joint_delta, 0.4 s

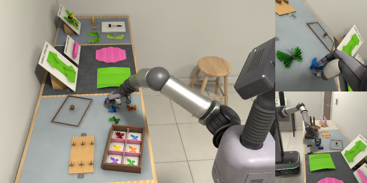R joints 120 24 -49 83 -81 40 81, 460 -541 16, 2 -1 -100, 94 -35 2, 11, tips 12 23 104, 12 56 105, 5 36 63, -8 34 55. Torso joints 672. Base. Camera 471 540 982, -9 -78 -62, -99 10 3

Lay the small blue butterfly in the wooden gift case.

R499501501500502500497493t500505500i500495500m500500499r500500500 B500500500
